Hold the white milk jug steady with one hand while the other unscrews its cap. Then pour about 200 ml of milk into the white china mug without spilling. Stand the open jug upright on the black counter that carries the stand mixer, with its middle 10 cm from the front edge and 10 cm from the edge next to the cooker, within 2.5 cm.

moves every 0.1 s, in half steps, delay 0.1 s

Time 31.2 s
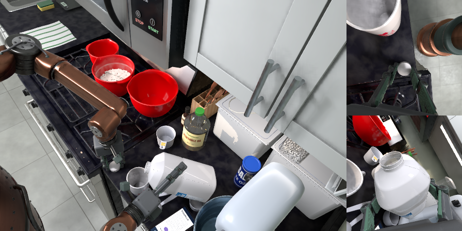C551 R514696349562516577532405494108e461703213 L456729373500600500404500473042e388637420

R494492497499500484500 L498498500500500500513
R492490499499500471500
R490492498498500463500
R492494499497500465500
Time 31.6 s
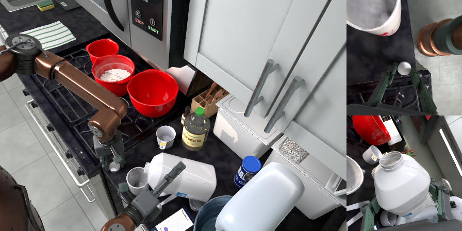C551 R513696349564509576521402494108e457704213 L456729373500600500404500473054e388637420

R494496499497500469500
R494496499496500473500
R496496499497500479500 L500486498
R496496499499500484500 L498468500
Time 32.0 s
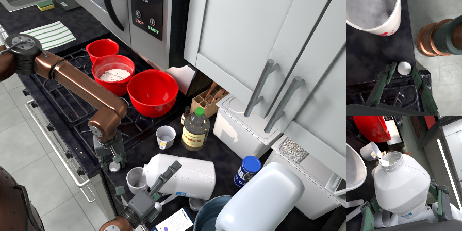C551 R513696349565501576506400496108e453706213 L456729373500600500404500473055e388637420

R496494499498500488500 L500436500
R498494500 L498410500
R498492500499500494500 L495388503
L490378513
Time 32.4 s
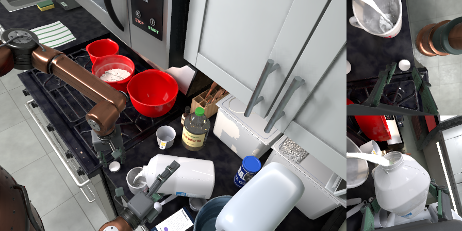C551 R512696349565498576502400497108e453706214 L456716373500600500404500473055e387630422

L482374523
L472374534
R498494500501500496500 L467376543
L464378549
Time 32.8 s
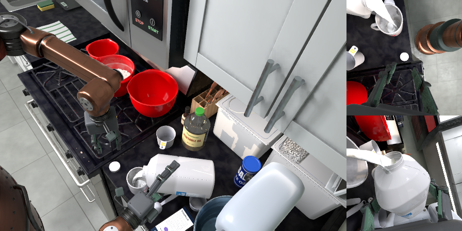C551 R512696349565498576501400496108e453706214 L453696378501600500404501473055e381619426

R498492500 L463380551
L465380551
L466384549
R498494500499500496500 L466392545e448442508
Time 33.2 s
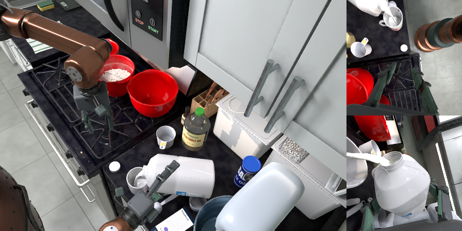C551 R512695349565497576500400496108e453706214 L448679385500600500404500473055e373611428

L472414536e459448504
L480438525e471464501
L488464514
hold
